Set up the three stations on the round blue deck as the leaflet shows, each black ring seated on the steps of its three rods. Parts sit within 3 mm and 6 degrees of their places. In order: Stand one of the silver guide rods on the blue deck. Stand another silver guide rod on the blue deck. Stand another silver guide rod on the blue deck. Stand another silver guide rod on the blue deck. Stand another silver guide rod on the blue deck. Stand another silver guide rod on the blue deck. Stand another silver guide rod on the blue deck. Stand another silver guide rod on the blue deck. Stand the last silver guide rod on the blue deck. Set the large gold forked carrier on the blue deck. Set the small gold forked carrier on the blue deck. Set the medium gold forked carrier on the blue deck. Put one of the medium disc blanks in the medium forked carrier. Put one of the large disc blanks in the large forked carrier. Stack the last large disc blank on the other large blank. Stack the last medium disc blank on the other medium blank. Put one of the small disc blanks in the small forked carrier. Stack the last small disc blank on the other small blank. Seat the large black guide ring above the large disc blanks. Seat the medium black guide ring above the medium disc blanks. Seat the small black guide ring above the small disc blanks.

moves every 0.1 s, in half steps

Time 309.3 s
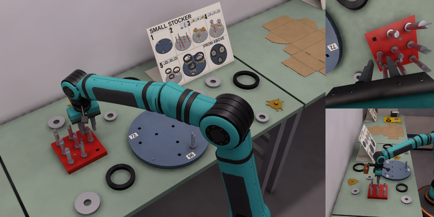C544 R421754486500600500413500451036

R501542499
R501524499
hold
hold
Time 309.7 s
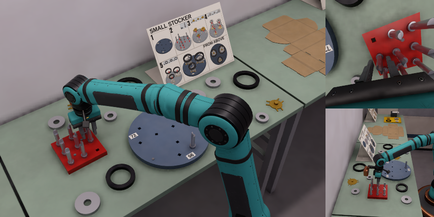C544 R421758486500600500413500451036

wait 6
R503496500
hold
hold
R504498499500500500464
R504494499
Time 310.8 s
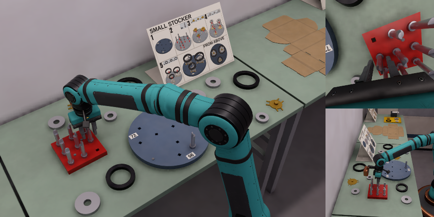C544 R421758486500600500413500451030

R504474499
R504444499
R510400501
R525370505500504500500
